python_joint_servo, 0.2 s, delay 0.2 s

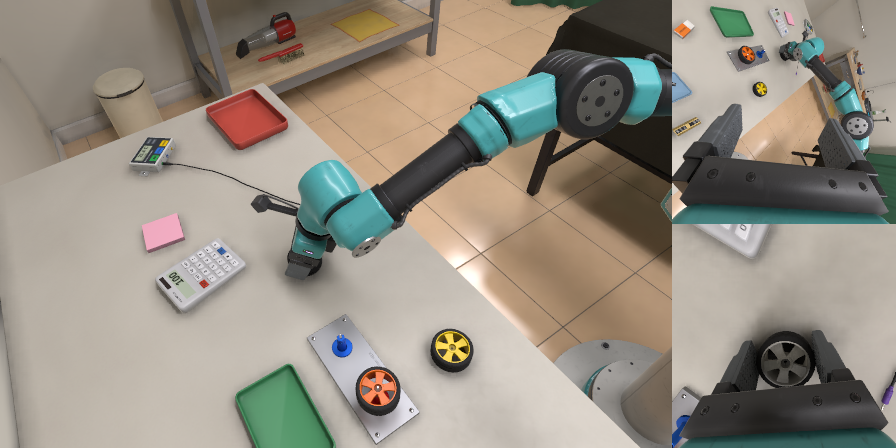R joints -12 77 45 -38 45 39, 910 -92 22, 39 -5 -92, -12 -99 0, 64. L joints 13 1 117 60 38 119, 492 306 334, 66 -58 -48, -23 -76 62, 94. Camera 793 418 690, 5 -66 -75, -100 1 -8
right.servo_j([-0.207, 1.336, 0.794, -0.663, 0.785, 0.679])
right.gripper.move(0.064)
left.servo_j([0.235, 0.020, 2.048, 1.044, 0.658, 2.080])
left.gripper.move(0.094)

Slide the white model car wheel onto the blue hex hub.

right.servo_j([-0.246, 1.276, 0.806, -0.643, 0.844, 0.680])
right.gripper.move(0.055)
